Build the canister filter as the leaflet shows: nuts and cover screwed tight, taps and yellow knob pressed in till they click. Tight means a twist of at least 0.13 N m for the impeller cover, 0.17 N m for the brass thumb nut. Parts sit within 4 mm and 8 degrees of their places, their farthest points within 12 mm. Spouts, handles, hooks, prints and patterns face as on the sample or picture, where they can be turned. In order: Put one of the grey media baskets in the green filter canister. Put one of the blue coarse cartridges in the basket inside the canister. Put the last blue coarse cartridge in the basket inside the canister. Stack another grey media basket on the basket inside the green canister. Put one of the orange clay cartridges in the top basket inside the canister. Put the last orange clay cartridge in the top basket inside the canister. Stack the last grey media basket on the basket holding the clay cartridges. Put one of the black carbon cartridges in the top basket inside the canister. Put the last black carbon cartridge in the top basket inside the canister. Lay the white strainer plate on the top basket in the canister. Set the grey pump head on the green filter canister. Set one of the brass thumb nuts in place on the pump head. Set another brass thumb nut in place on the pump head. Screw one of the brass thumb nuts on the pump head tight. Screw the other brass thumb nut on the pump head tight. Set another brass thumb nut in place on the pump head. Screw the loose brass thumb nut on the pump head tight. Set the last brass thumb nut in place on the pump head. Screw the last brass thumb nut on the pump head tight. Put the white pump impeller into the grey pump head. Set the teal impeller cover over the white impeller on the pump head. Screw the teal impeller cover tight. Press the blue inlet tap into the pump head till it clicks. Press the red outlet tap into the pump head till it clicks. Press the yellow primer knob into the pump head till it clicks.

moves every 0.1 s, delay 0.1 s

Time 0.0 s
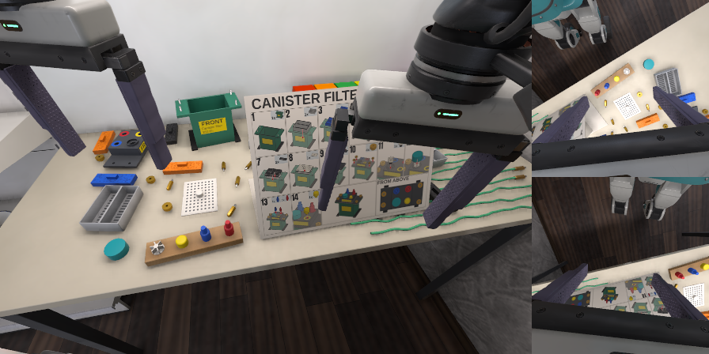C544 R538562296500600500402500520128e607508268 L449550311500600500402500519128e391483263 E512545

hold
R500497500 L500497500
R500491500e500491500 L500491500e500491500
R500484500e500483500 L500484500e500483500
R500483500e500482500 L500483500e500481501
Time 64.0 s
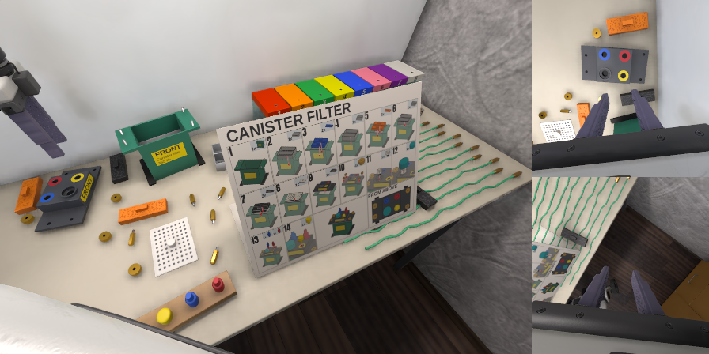C548 R644549296500600500570500428046e628511228 L388588359500600500463500593046e377534286 E520549

hold
hold
hold
hold
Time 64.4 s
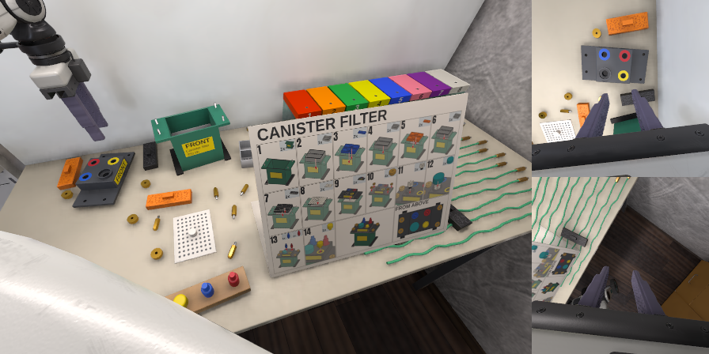C548 R647549287500600500565500424046e627511221 L396588366500600500469500595046e381534293 E523549

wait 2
L492505500
L483510499
L472517498
L465521499
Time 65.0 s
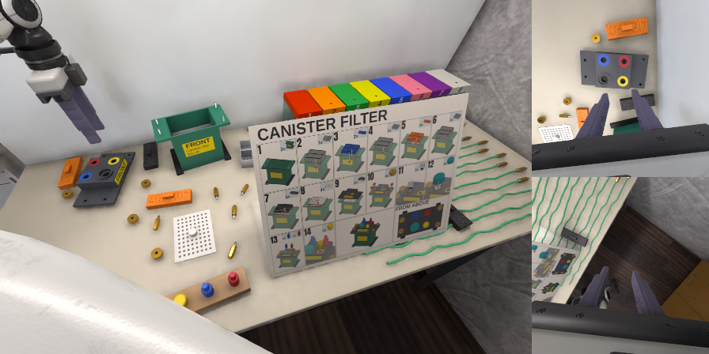C548 R647549287500600500565500424046e627511221 L389593365500600500469500595046e379535292 E523549

L461524498
L460524498
L459525498
L459525498500499500500
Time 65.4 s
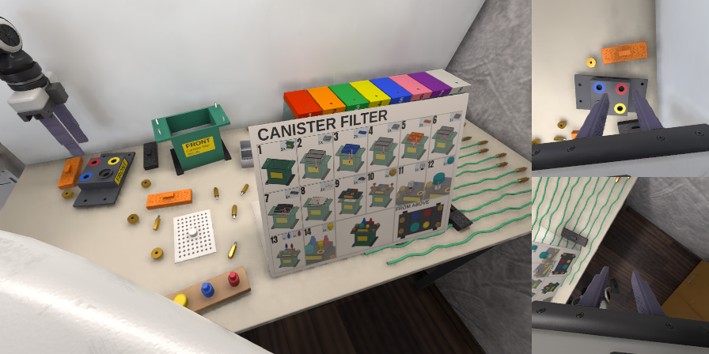C548 R647549287500600500565500424046e627511221 L371603364500600500469501595046e378536290 E523549

L462523499
L466521499
L475516499501500501500
L483510499
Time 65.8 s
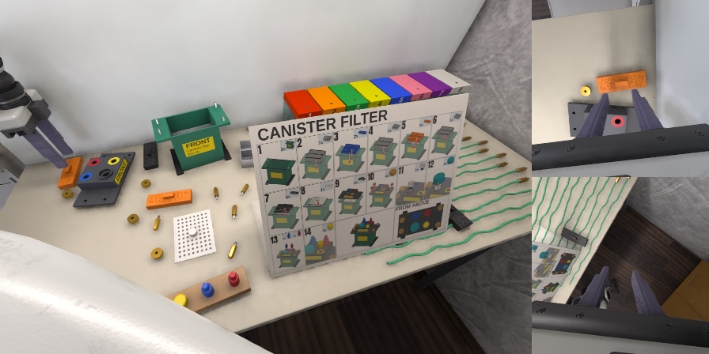C548 R647549287500600500565500424046e627511221 L356613363501600500468500595046e380538293 E523549

L492504500
hold
hold
hold
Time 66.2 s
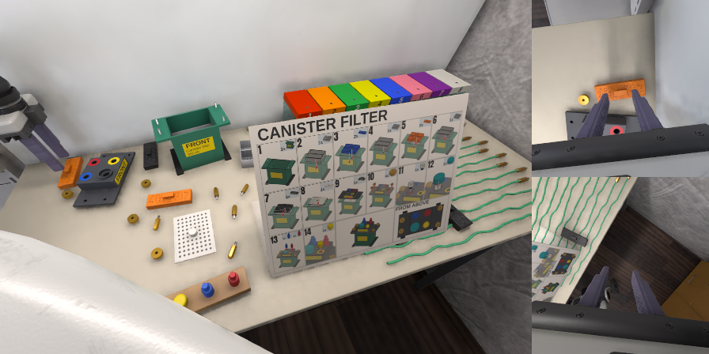C548 R647549287500600500565500424046e627511221 L355614364500600500468500595046e381539293 E523549

L500506500
L500512500
L500514500
L500513500
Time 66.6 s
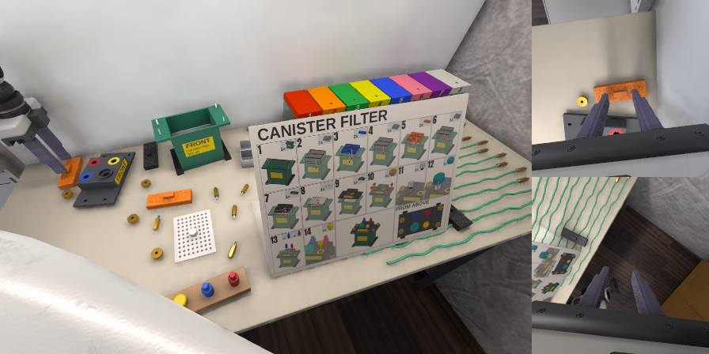C548 R647549287500600500565500424046e627511221 L355618363500600500468500595046e381540294 E523549

L501511500
L501509500
hold
L500501500
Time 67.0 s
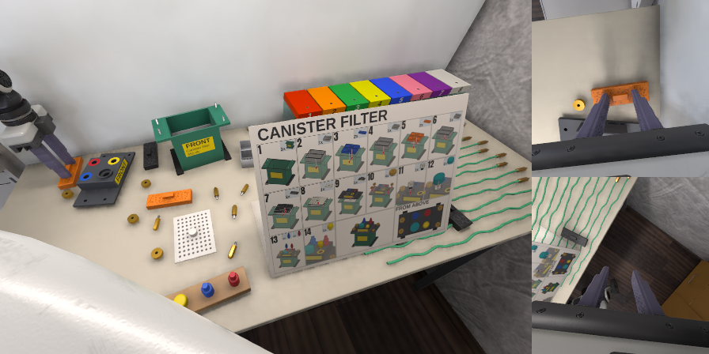C548 R647549287500600500565500424046e627511221 L355622363500600500468500595046e382541294 E523549

L499500500500500500478
hold
hold
hold
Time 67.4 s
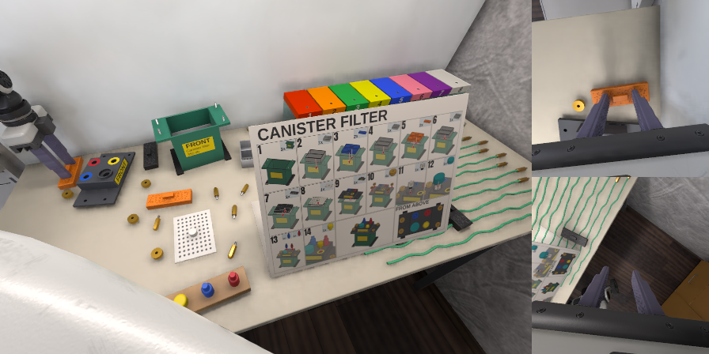C548 R647549287500600500565500424046e627511221 L355622363500600500468500595031e382541295 E523549

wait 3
L500500500500500500494
hold
hold
L501491501500499500500
L502481501500497500500
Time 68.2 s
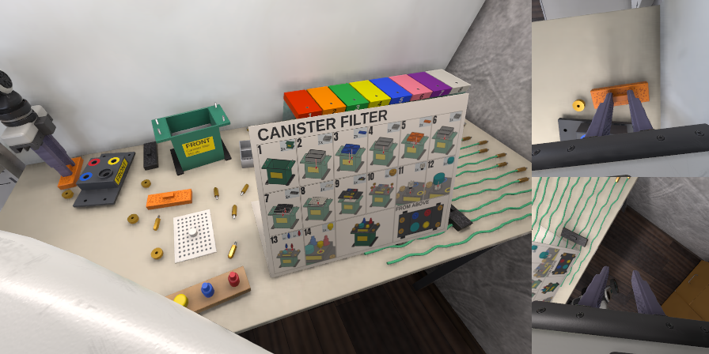C548 R647549287500600500565500424046e627511221 L355620364500600500467500595028e382541294 E523549

L506469502500491500500
L513462504500485500500
L521462507500483500500
L526466508500482500500
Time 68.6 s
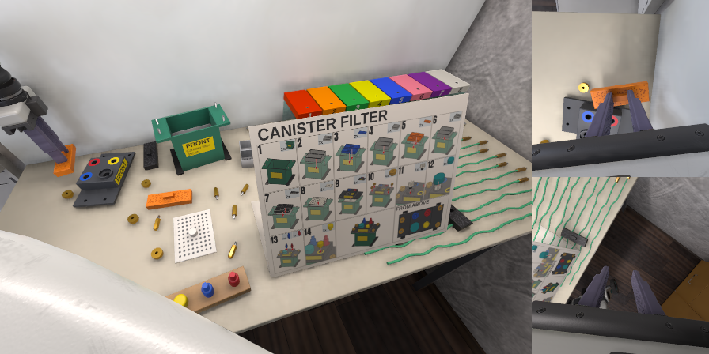C548 R647549287500600500565500424046e627511221 L360605366500600500450500586028e380537293 E523549

L531471509500481499500
L534475510500481499500
L535478511499481500500e507494511
L536479511499481500500
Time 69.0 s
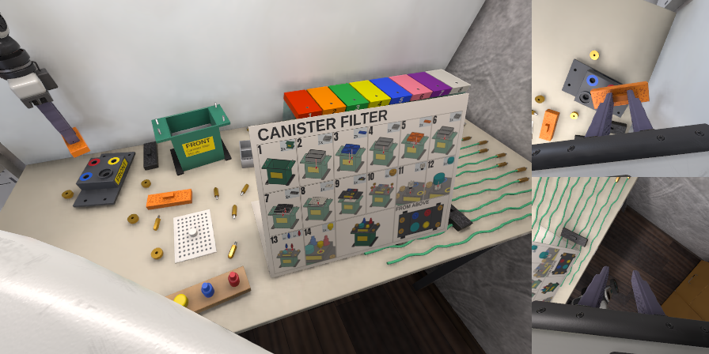C548 R647550287500600500565500424046e627511221 L374594370500600500427500568028e382535296 E523549

L537480510500481499500
L537482510500481499500
L537482511500481500500
L537483511500481500500
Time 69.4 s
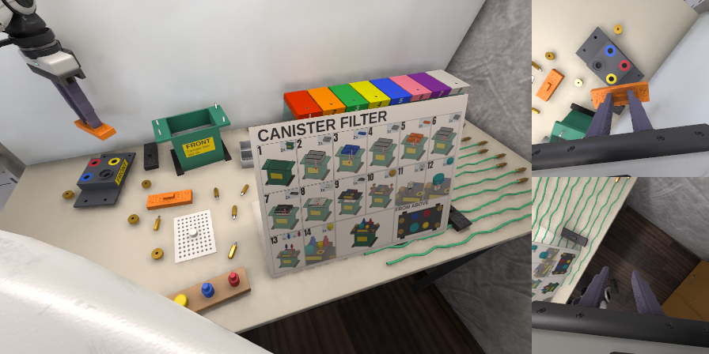C548 R647550287500600500565500424046e628511221 L391586375500600500410500544028e387534301 E523549

L538484511500481500500
L539484511500481500500
L540486511500481499500e520492517
L540488512500480499500
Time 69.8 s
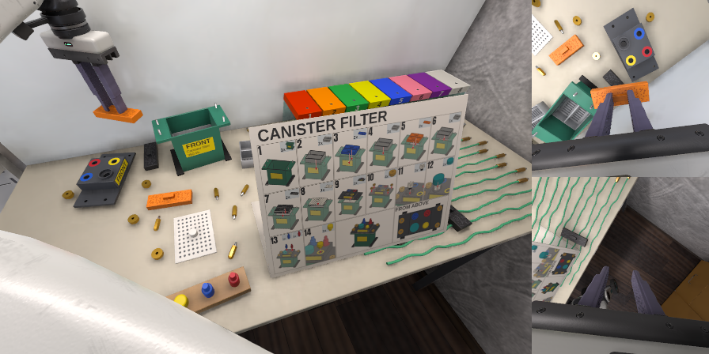C548 R647550287500600500565500424046e627511221 L408579380500600500401500517028e395531309 E523549

L540491512500480500500
L541495512500481500500
L541501512500482500500
R500500500 L540507512500481500500
